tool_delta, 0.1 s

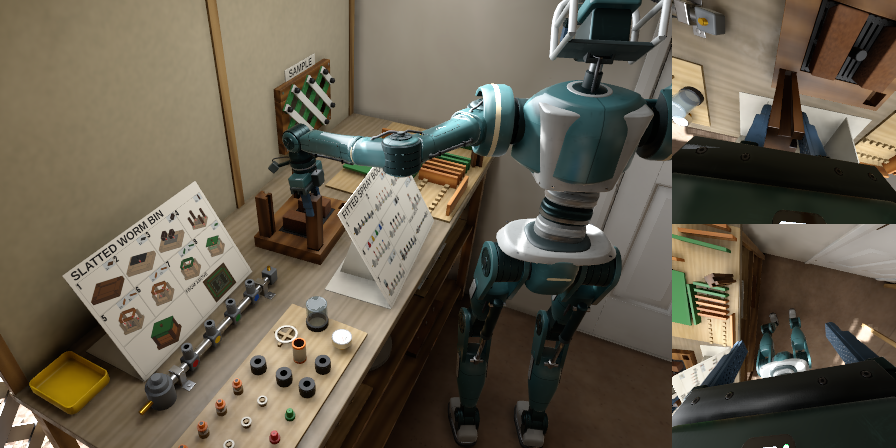R 729 503 1550, 0 100 0, 100 0 -7, 110. L -71 810 1174, 16 98 -7, 41 0 91, 36. Base. Camera 1835, -1 59 80, 100 1 0

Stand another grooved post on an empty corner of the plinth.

R500500500 L501500504500500500465 B500500500
